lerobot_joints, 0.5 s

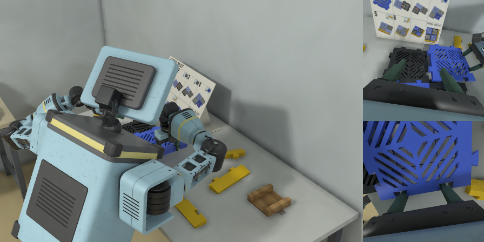R joints 112 -1 -79 80 -101 94 4, 492 90 874, 2 8 -100, 97 -26 -1, 78. L joints 12 68 36 134 -102 60 8, 467 368 986, 74 -35 -57, -43 -90 0, 88. Torso joints 353. Base. Camera -652 -1029 1978, 64 58 -51, 66 -75 -3
{"right_j1.pos": 112.1, "right_j2.pos": -0.5, "right_j3.pos": -79.5, "right_j4.pos": 80.3, "right_j5.pos": -100.5, "right_j6.pos": 94.2, "right_j7.pos": 4.1, "right_grip.pos": 71, "left_j1.pos": 12.1, "left_j2.pos": 68.3, "left_j3.pos": 35.9, "left_j4.pos": 134.2, "left_j5.pos": -101.9, "left_j6.pos": 60.3, "left_j7.pos": 8.2, "left_grip.pos": 80, "t1.pos": 353.4, "forward.pos": 0.0, "left.pos": 0.0, "turn_left.pos": 0.0}

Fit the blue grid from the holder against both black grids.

{"right_j1.pos": 110.9, "right_j2.pos": 0.2, "right_j3.pos": -80.3, "right_j4.pos": 81.3, "right_j5.pos": -102.1, "right_j6.pos": 92.2, "right_j7.pos": 3.8, "right_grip.pos": 54, "left_j1.pos": 12.1, "left_j2.pos": 68.3, "left_j3.pos": 35.9, "left_j4.pos": 134.2, "left_j5.pos": -101.9, "left_j6.pos": 60.3, "left_j7.pos": 8.2, "left_grip.pos": 80, "t1.pos": 353.5, "forward.pos": 0.0, "left.pos": 0.0, "turn_left.pos": 0.0}
